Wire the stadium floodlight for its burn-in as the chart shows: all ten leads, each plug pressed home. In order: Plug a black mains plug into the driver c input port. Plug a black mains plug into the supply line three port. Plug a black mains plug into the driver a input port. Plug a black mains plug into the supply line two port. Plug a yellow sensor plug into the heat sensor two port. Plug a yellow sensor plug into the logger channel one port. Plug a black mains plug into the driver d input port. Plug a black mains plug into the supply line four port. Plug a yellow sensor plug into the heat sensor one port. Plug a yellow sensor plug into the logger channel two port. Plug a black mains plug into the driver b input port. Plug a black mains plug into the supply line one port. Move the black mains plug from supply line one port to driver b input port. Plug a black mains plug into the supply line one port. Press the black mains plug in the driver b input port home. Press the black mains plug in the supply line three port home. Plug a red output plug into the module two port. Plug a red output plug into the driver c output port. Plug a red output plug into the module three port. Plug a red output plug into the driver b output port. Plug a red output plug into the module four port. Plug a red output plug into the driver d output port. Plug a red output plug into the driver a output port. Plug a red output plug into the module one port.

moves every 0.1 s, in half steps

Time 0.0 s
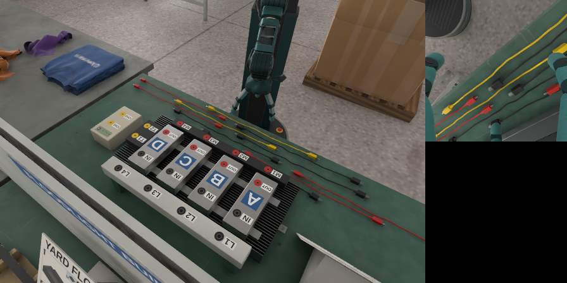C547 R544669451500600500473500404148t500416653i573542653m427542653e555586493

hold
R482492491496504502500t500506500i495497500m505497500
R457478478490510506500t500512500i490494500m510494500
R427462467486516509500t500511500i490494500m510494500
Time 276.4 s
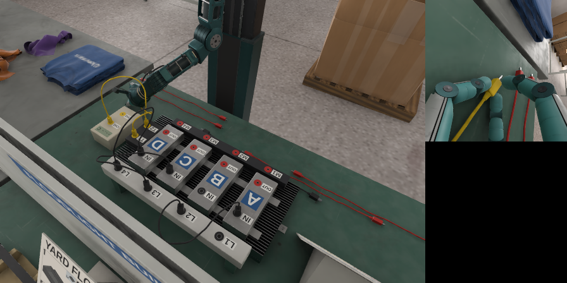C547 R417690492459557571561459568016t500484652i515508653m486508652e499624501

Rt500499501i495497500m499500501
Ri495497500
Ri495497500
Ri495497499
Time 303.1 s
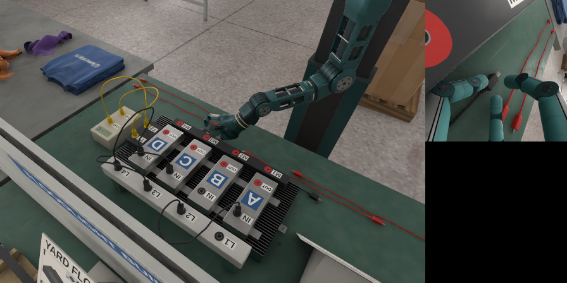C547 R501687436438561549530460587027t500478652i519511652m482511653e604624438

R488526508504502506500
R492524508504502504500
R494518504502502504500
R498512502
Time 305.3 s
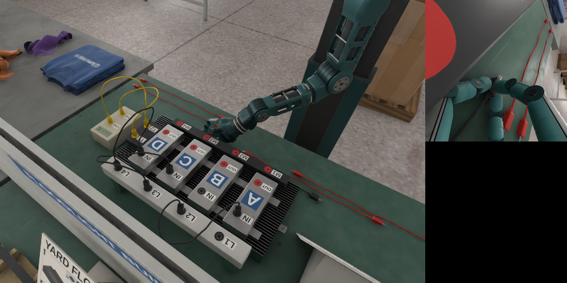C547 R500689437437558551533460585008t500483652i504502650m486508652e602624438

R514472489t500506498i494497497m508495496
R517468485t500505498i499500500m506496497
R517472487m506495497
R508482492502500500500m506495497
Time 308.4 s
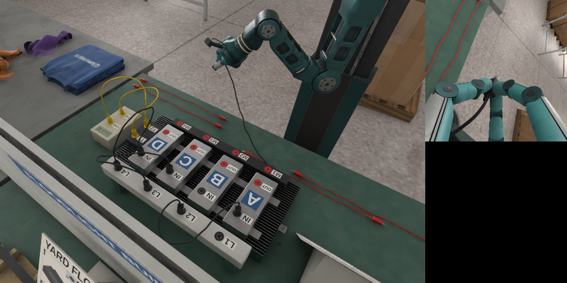C547 R510625468467563570565461566006t500484651i503502650m487507651e591624437

R472448453468512511500t499522487i487491491m523479480
R464486408462500502500t499520488i490493493m521481482
R466510389462494497500t499517490i494496496m517482485
R473524379464490491500t499520489i492494495m520481483
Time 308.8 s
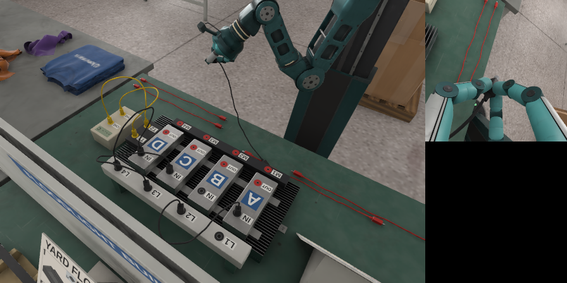C547 R504620453467578553568480571006t500484651i503502650m487507651e578622436

R479526377464488489500t499522487i489493492m522479480
R483526377465486487500t499523486i488492491m524479479
R485526377467486485500t499523486i488492492m524479479
R489526375467488483500t499522487i489492492m524478479
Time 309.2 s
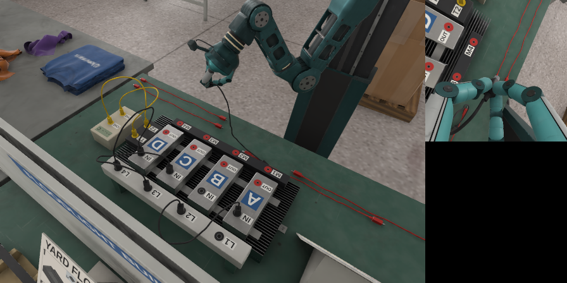C547 R500626426471591530560492580006t500485651i503502650m487507651e572620432

R491524374467488481500t499521487i489492492m523479479
R493520372465488481500t499521487i489493492m523478479
R495520372465490479500t499522487i490493493m523478479
R493520374465492477500t499522487i490493493m523478479
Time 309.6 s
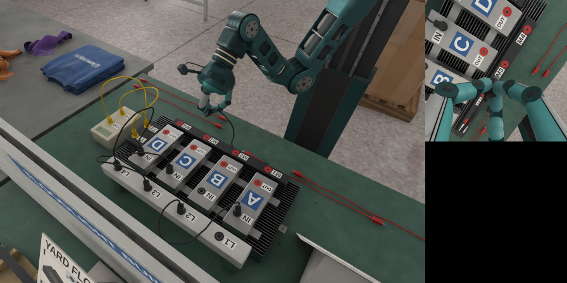C547 R499631399484599507553503585006t500485651i503502650m487507651e566617426

R489522375465492477500t499521487i490493493m523478479
R485528377463494475500t499521488i490493494m523478480
R481538383463498473500t499521487i491493493m523478479
R476552399465504475500t499522487i491493494m523478479
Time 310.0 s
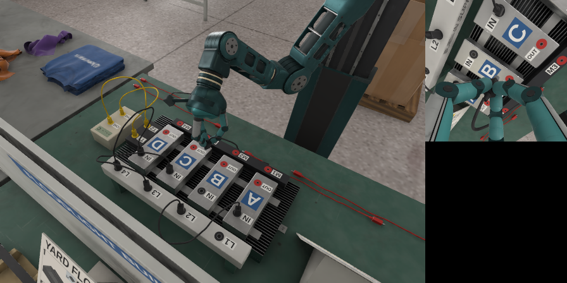C547 R498636373504598482551513585006t500485651i503502650m487507651e559613420

R475566419469508477500t499522487i491493494m523478479
R480576447475508481500t499521487i491494494m523478479
R485576469482508487500t498521487i491494494m522478479
R491568486490508494500t498521487i492494494m522478479
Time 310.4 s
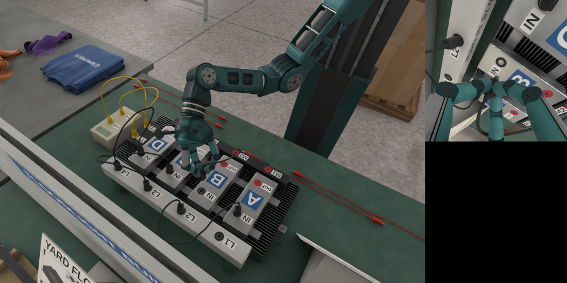C547 R494651360517592466558519579006t500485651i503502650m487507651e555610419

R494552496496506498500t498521487i492494495m522478479
R498532500t498521487i492494495m522478480
Rt498519489i495496498m519479483
Rt499515492i497497498m515482487
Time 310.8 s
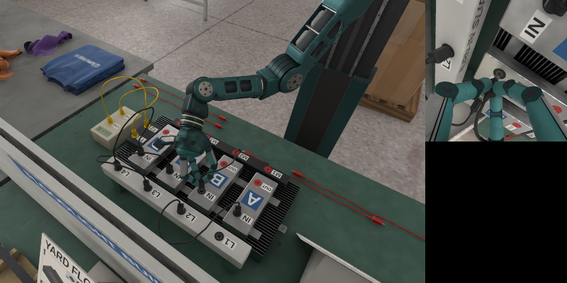C547 R494658359518592464560519578006t500485651i503502650m487507651e555610419

Rt499515492i497497498m516482487
Rt499517491i497497498m517482486
R502506500502500500500t499517490i496497498m517482486
R502512500504500502500t499518490i496497498m517482486
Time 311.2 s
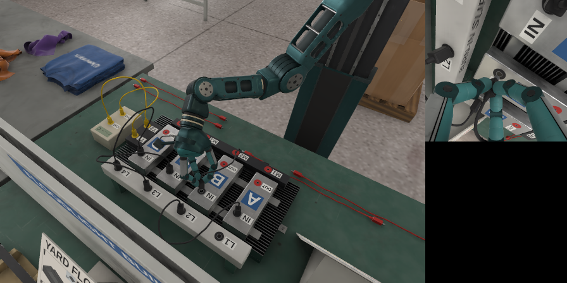C547 R494658359517592464560519578006t500484651i503502651m487507651e555610419

R502514500t499517490i496497498m517482486
R502512500t499517491i496497498m517482486
R502512500t499517491i496497498m517482486
R500512498t499517491i496497498m517482486
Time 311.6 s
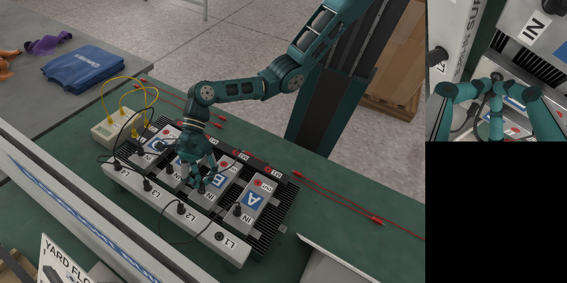C547 R494661359516592465560519578006t500484651i503502651m487507651e556611419

R500510500t499517490i497497498m517482486
Rt499520489i495496497m519480484
Rt499522487i492494495m522479481
Rt499523485i490493493m524478478
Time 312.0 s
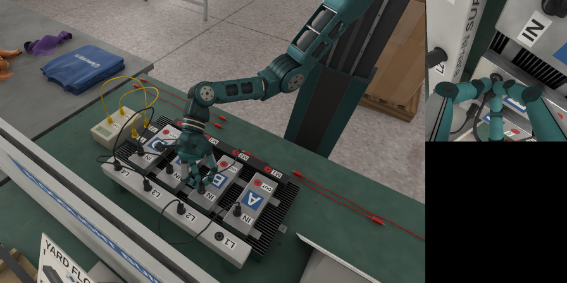C547 R494661359516592465560519578006t500484651i503502650m487507651e556611419

R502506498502500500500t499523486i490493493m524478478
R502508498506500500500t499521488i491493494m522478481
R500508498510500498500t499521487i491494494m522478480
R500510498t498521487i492494494m522478480
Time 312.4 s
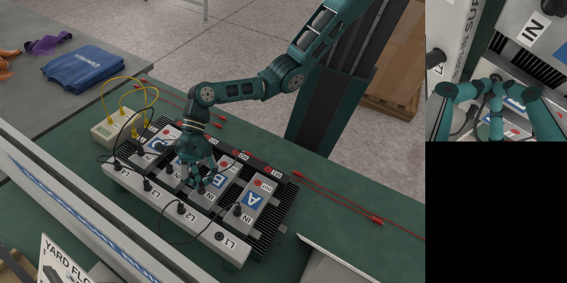C547 R494661359516593468560517578005t500485651i503502650m487507651e555610418

R500512498506500500500t498521488i492494495m522478481
Rt498521487i492494495m522478480
Rt498521487i493494495m522478480
Rt498521487i493494495m522478480
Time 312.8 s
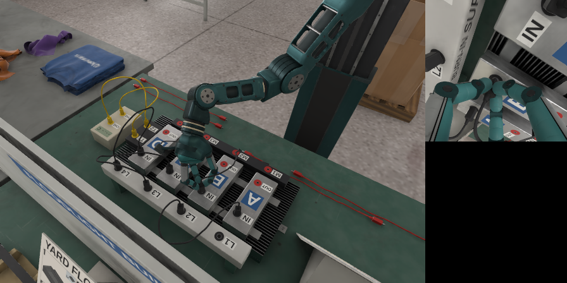C547 R494662359516594470560515579006t500485650i503502650m487507651e555610417

Rt498521487i493494495m522478480
Rt499516491i495496497m519486486
R500506502498500496500t500506497i498499499m506494496
R498502502498500492500t500499500i501500500m499500500
R498502500498500494500t500499500i501501500
